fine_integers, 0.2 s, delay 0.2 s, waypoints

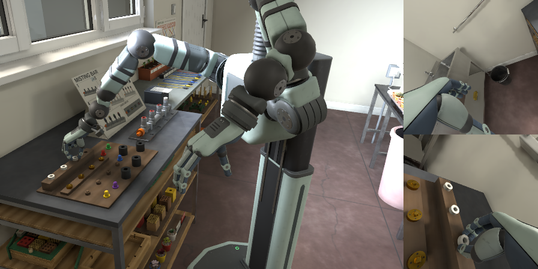R 594 -336 56, 2 -1 -100, 99 -14 2, 13, tips 13 26 105, 20 52 105, 6 51 105, -8 34 49. L 408 353 344, 0 0 -100, -100 0 0, 81, tips 13 10 103, 18 -89 104, 3 -89 105, -11 -90 102. Base. Camera 631 789 662, -40 -81 -43, -91 42 5
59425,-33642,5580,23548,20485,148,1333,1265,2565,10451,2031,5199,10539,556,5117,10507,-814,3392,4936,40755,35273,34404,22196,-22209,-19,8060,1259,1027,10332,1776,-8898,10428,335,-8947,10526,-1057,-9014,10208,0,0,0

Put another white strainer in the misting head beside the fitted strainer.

59380,-33689,7633,23539,20480,152,90,1394,3807,10097,1900,4566,10351,535,4671,10338,-815,3440,4850,40733,35274,34412,22200,-22215,-4,8060,1259,1027,10332,1776,-8898,10428,335,-8947,10526,-1057,-9014,10208,29,-3,10
